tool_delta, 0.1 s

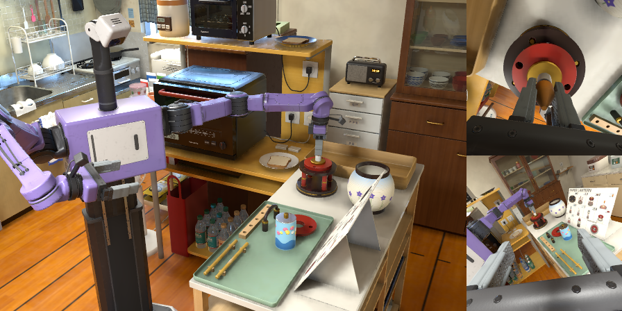R -291 563 1132, 77 15 62, 58 24 -78, 94. L 337 825 1866, 0 100 1, -19 1 -98, 25. Base. Camera 1000, -1 41 91, 100 2 0

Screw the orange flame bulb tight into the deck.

R501501502500500500500 L501499506500499516475 B500500500
